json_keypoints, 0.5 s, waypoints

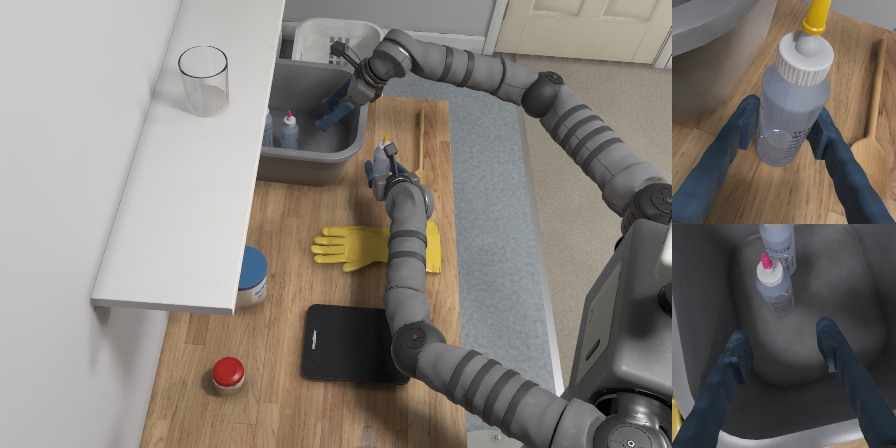R 752 -379 173, 55 8 -83, 15 -99 0, 58. L 603 -362 71, 44 -73 -51, -86 -52 0, 41. Camera 368 724 1317, 18 -57 -80, -93 -36 5
{"right": {"points": [685.4, -389.1, 272.7, 745.9, -340.7, 173.3, 757.6, -417.4, 173.3]}, "left": {"points": [549.7, -273.5, 132.4, 576.8, -377.4, 70.7, 629.0, -345.9, 70.7]}}

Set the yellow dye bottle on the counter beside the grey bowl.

{"right": {"points": [685.4, -389.1, 272.7, 745.9, -340.6, 173.3, 757.7, -417.2, 173.3]}, "left": {"points": [551.5, -275.7, 116.0, 581.5, -378.1, 54.5, 628.7, -349.4, 54.5]}}
